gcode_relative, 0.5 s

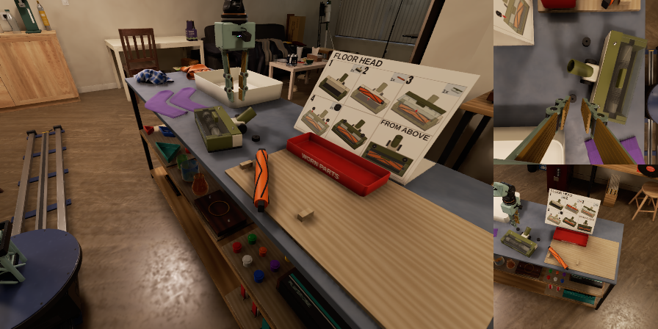R 963 -190 106, 0 -3 -100, -99 15 0, 31. Base. Camera 486 -966 391, 47 68 -56, 83 -56 1

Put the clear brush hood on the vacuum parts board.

G91 G1 X-50.5 Y-20.3 Z13.8 A-18.2 B6.1 C-5.1 S30.0
